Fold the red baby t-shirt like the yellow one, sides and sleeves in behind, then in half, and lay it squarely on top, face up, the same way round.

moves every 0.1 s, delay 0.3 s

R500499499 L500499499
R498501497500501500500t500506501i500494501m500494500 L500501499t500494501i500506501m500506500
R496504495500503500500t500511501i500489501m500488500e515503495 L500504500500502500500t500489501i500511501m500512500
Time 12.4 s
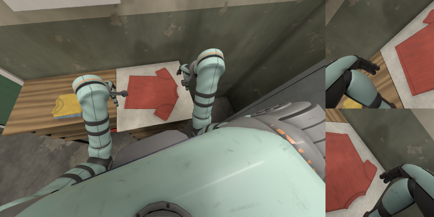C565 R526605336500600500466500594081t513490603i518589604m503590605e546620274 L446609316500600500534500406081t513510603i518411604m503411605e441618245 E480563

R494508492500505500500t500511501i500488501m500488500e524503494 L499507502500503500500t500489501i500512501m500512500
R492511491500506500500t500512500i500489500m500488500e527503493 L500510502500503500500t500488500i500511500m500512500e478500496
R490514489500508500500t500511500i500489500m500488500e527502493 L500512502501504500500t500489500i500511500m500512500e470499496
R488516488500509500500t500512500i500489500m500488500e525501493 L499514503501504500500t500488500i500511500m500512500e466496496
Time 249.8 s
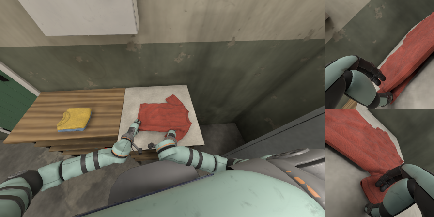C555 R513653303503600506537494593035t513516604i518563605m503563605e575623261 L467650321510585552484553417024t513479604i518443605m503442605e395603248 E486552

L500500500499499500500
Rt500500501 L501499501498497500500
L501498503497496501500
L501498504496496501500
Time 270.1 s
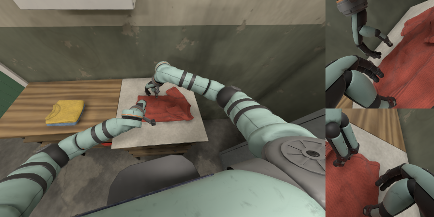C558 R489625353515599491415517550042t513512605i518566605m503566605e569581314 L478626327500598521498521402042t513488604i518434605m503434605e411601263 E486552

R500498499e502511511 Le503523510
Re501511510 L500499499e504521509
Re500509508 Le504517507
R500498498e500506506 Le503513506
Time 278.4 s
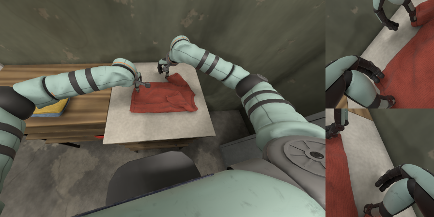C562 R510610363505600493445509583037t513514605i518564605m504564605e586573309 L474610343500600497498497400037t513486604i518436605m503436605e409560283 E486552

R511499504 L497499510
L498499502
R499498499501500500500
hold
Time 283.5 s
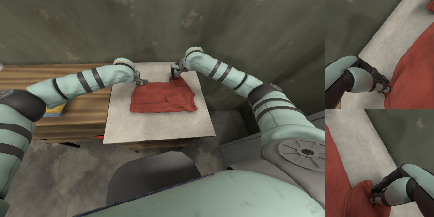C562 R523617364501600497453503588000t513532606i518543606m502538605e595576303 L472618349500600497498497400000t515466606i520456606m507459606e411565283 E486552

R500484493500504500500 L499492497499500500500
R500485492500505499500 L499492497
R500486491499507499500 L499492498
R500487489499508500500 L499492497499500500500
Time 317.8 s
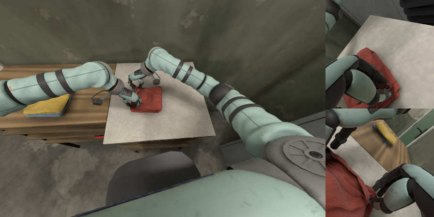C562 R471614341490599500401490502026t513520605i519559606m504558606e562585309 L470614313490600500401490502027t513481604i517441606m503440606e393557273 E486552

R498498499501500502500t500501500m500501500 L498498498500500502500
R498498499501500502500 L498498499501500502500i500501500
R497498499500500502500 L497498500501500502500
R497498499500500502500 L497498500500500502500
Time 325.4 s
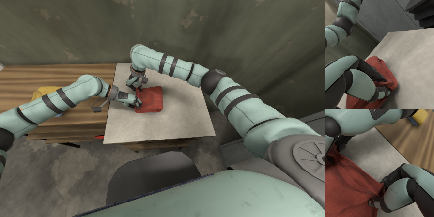C562 R474618339531595499405531502002t512527605i518542606m503541606e550573315 L474617313531595500405531502003t512470605i517456606m504454605e390575263 E486552

Rm502489494
hold
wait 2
R501497499 L501498499
R502494499 L501495499500500501500
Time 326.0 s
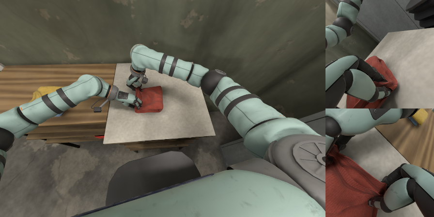C562 R474618339531595499405531502002t512527605i517542605m504541607e550573315 L474617313531595500405531502003t512470605i517456606m504454605e390575263 E486552

R502491499500500501500 L502492499500500502500
R502488499500500502500 L502489499500500502500
R503486499500500503500 L503487498500500502500
R504486499500500503500 L504486498500500503500e500487507
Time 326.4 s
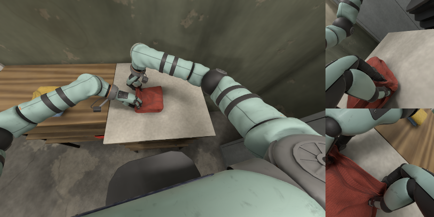C562 R474616338530595499405530502002t512527605i517542605m504541607e551572315 L475615313530595500405530502002t512470605i517455606m504454605e390574263 E486552

R505486499500500503500 L504486499500500503500e501486508
R505485500501500503500 L504486499500500503500
R505487500500500503500e506501500 L505488499500500503500
R505488499500500503500 L505489499500500503500
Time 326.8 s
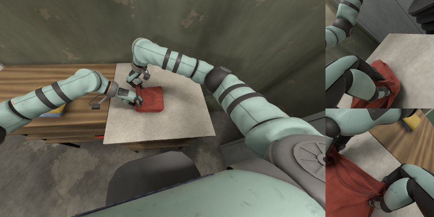C562 R475610338526597499403526502001t512527605i517542605m504541607e554571316 L476610312526597500403526502002t512470605i517455606m504454605e390568266 E486552

R504490499500500503500 L504491499
R503492500 L503492499500500502500
L502495498
R501498499
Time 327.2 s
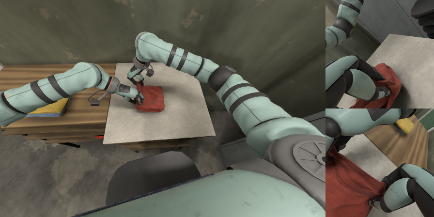C562 R477605339521598500402521502001t512527605i517542605m504541607e557570316 L477606312522598500402522502002t512470605i517455606m504454605e390564268 E486552

hold
hold
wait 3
R502495499500499501500 L502495499
R504491499 L504491499
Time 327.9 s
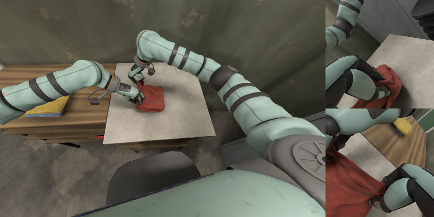C562 R477605339521598500402521502001t512528605i517542605m504541607e558570316 L478605312521598500402521502002t512470605i517455606m504455605e390563269 E486552

R505488499 L505489499
R506487499500499501500 L506487499500499501500
R508485500500499502500 L508484499
R509484500500499502500 L509483500500499500500
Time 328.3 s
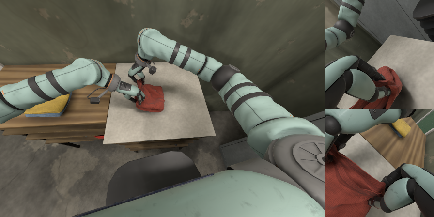C562 R478602339520598500402520501001t512528605i517542605m504541607e559569317 L479602312521598500402521502002t512470605i517455606m504455605e391561269 E486552

R510482500500499502500 L510482500500498500500
R511481500500499502500 L511482500500498501500
R512481500500498502500 L513481500
R513481501499498502500 L515481500500498501500
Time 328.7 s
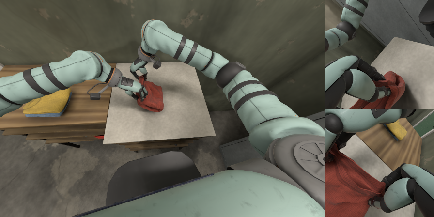C562 R482595339517599500401517500001t512528605i517542605m504541607e563566317 L482595312520598500402520499002t512470605i517455606m504455605e392557272 E486552

R515482501499498503500 L516482501
R516482501500498503500 L516483501500498500500
R514482501500498502500 L516483501500498500500
R512482501500498502500 L514483501500498501500
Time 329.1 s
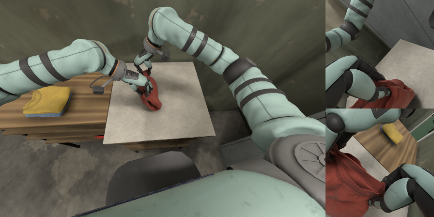C562 R487588340513599500401513497001t512528605i517542605m504541607e569563317 L488587313518598500402518497002t512470605i517455606m504454605e396551276 E486552

R510483501500498502500 L511483500500498501500
R508483501499498502500 L509483500501498500500
R506484500499498502500 L507484500
R504486499 L505486499500499499500
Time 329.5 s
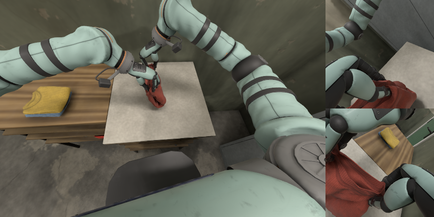C562 R493580341510600501401510494001t512528605i517542605m504541607e574559317 L495580314517599500402517494002t512470605i517455606m504454605e400546280 E486552

R503488499500499501500 L503488499
R502490499 L502490499500499500500e502492501
R501494499 L502494499
hold
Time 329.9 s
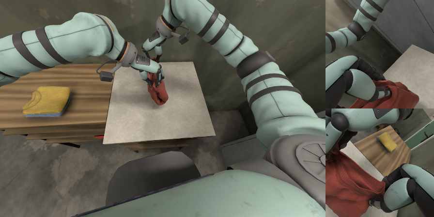C562 R495575341507600500401507492001t512528605i517542605m504541607e576556317 L497575314518598501402518492002t512470605i517455606m504454605e402542281 E486552

hold
hold
hold
hold
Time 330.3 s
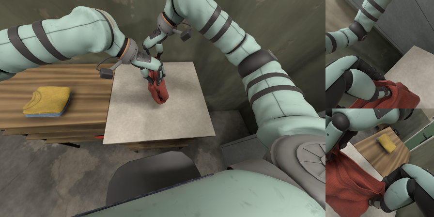C562 R495573341507600500401507492001t512528605i517542605m504541607e576556317 L498573314517598501402518491002t512470605i517455606m504454605e402540281 E486552

L499499498
hold
hold
hold
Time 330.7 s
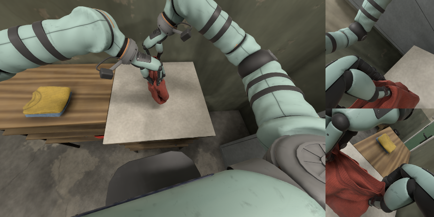C562 R495573341507600500401507492001t512528605i517542605m504541607e576556317 L497574314518598501402518491002t512470605i517455606m504454605e402540281 E486552

hold
hold
hold
hold
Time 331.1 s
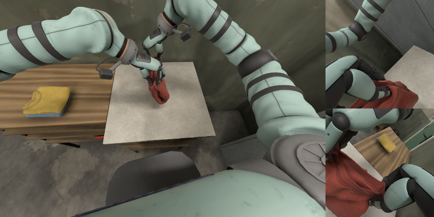C562 R495574341507600500401507492001t512528605i517542605m504541607e576556317 L497574314518598501402518491002t512470605i517455606m504454605e402540281 E486552

hold
hold
hold
hold
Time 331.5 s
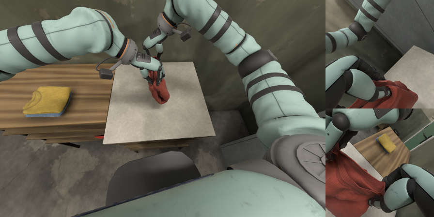C562 R495573341507600500401507492001t512528605i517542605m504541607e576556317 L497574314518598501402518491002t512470605i517455606m504454605e402540281 E486552

hold
hold
hold
B500504500
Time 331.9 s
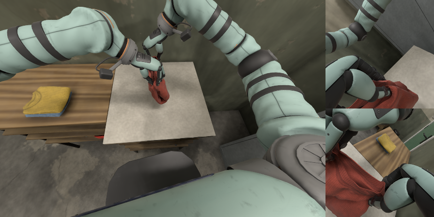C562 R495574341507600500401507492001t512528605i517542605m504541607e576556317 L497574314518598501402518491002t512470605i517455606m504454605e402540281 E486552

B501512500
R497498498 B502521500
B503530500
B504539500
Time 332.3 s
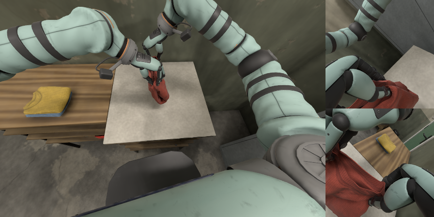C562 R495574341507600500401507492001t512528605i517542605m504541607e574556317 L497574314517599501402517491002t512470605i517455606m504454605e400540281 E486552

B504546500
B504552500
B505558500
B506562500
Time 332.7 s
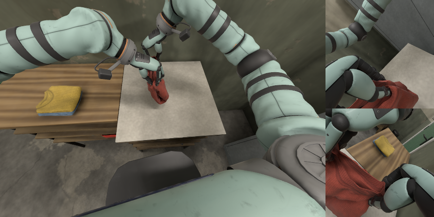C562 R494574341507600500401507492001t512528605i517542605m504541607e575556317 L497574314517598501402518491002t512470605i517455606m504454605e401540281 E486552

B506565500
B506567500
B506567499
B506566499
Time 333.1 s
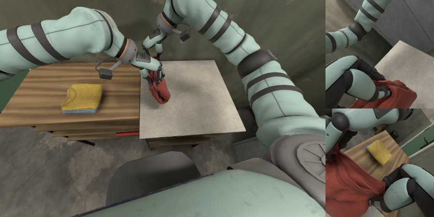C562 R495573341507600500401507492001t512528605i517542605m504541607e575556317 L497574314517598501402517491002t512470605i517455606m504454605e402540281 E486552

B505564500
B505561500
B505557500
B505551500
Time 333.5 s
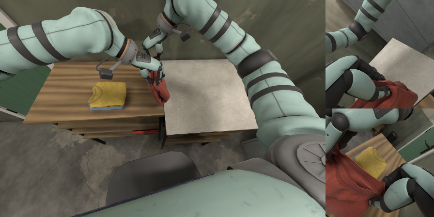C562 R495573341507600500401507492001t512528605i517542605m504541607e576556317 L497574314518598501402518491002t512470605i517455606m504454605e403540281 E486552

B504544500
B503536500
B502528500
B502519500
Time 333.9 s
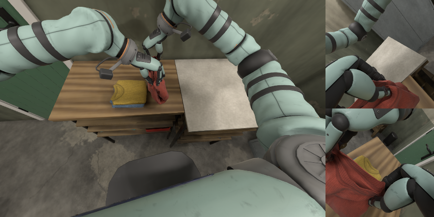C562 R495573341508600500401508492001t512528605i517542605m504541607e577556317 L498574314518598501402518491002t512470605i517455606m504454605e403540281 E486552

B501510500
hold
hold
hold
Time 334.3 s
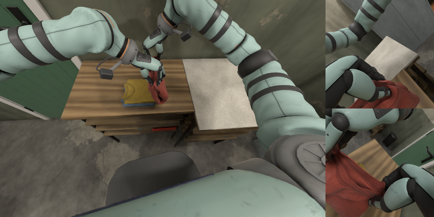C562 R495573341508600500401508492001t512528605i517542605m504541607e577556318 L498574314518598501402518491002t512470605i517455606m504454605e404540282 E486552

hold
hold
hold
hold
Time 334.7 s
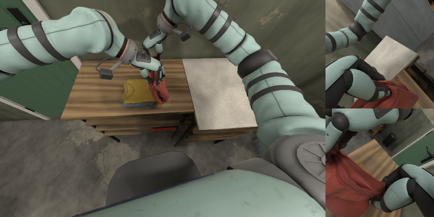C562 R495573341507600500401507492001t512528605i517542605m504541607e575556317 L497574314517598501402517491002t512470605i517455606m504454605e402540281 E486552

hold
hold
hold
hold
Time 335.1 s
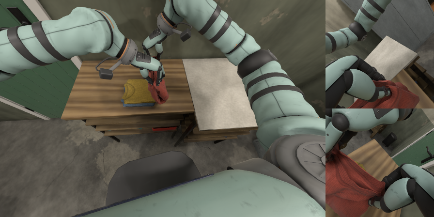C562 R495573341507600500401507492001t512528605i517542605m504541607e576556317 L497574314518598501402518491002t512470605i517455606m504454605e402540281 E486552

hold
hold
hold
hold
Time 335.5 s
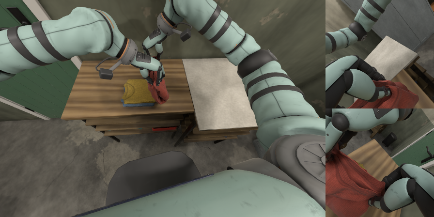C562 R495573341507600500401507492001t512528605i517542605m504541607e576556317 L497574314518598501402518491002t512470605i517455606m504454605e402540281 E486552

hold
hold
hold
hold
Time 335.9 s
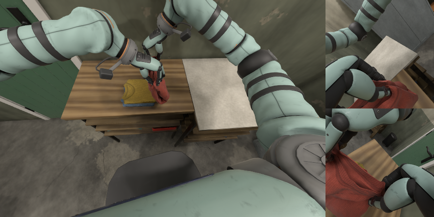C562 R495573341507600500401507492001t512528605i517542605m504541607e576556317 L497574314518598501402518491002t512470605i517455606m504454605e402540281 E486552

hold
hold
hold
hold
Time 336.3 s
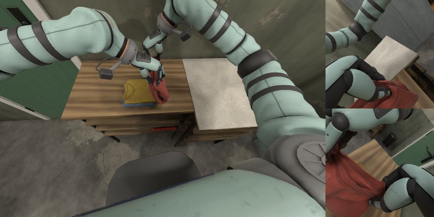C562 R495573341507600500401507492001t512528605i517542605m504541607e576556317 L497574314518598501402518491002t512470605i517455606m504454605e402540281 E486552

hold
hold
hold
hold
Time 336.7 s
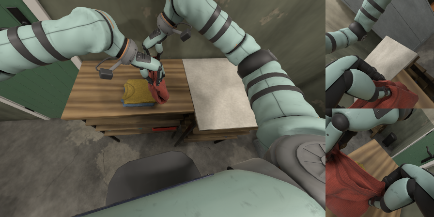C562 R495573341507600500401507492001t512528605i517542605m504541607e576556317 L497574314518598501402518491002t512470605i517455606m504454605e402540281 E486552

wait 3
R499498501 L499499501
R497499503 L497499503
R496499505 L495499505
R495499506 L494499506
R495500507501501500500 L495500506500501500500
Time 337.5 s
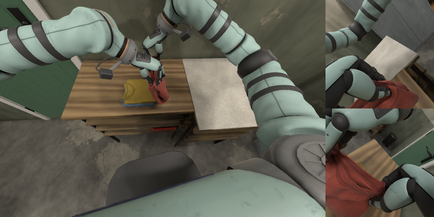C562 R495573342507600500401507492001t512528605i517542605m504541607e575556318 L497574315518598501402518491002t512470605i517455606m504454605e402541281 E486552

R495501506 L495500506
R495502505 L494501505
R496502504 L494502504501501500500
R496504503500501500500 L495504503
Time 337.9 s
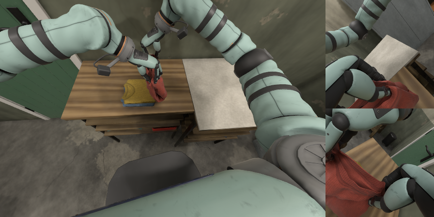C562 R493574345507600501401507492001t512528605i517542605m504541607e572556318 L495574318517598501402517492002t512470605i517455606m504454605e402542281 E486552

R496506502500501499500 L496505502
R497506501500501499500 L497506501500501500500
R498506500 L497506500
R499506499501501500500 L498506499
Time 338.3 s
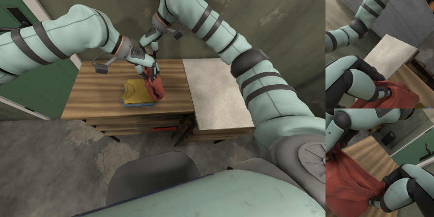C562 R491576347508600500401508493001t512528605i517542605m504541607e569557318 L492576320518598501402518493002t512470605i517455606m504454605e401544281 E486552

R499504499 L498504499
R500501499500500499500
hold
R500499498
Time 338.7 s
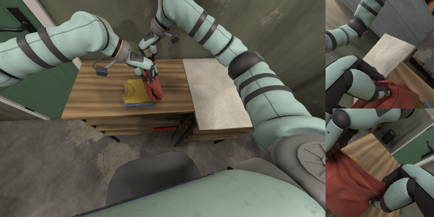C562 R490580348508600501401508495001t512528605i517542605m504541607e569558318 L491579321518598501402518494002t512470605i517455606m504454605e401546280 E486552

hold
hold
R500498499
L500499499
R497499499 L497500499500501500500
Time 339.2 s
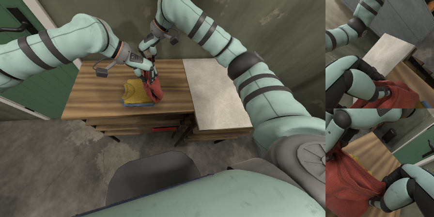C562 R490580348509600501401509494001t512528605i517542605m504541607e569558318 L491580321518598501402518494002t512470605i517455606m504454605e401546280 E486552

R494501499 L494501499
R491503500 L491502500500500499500
R490503500500501499500 L489502500
R488504500 L487503500500501499500
R487505500501501499500 L486505499500501499500
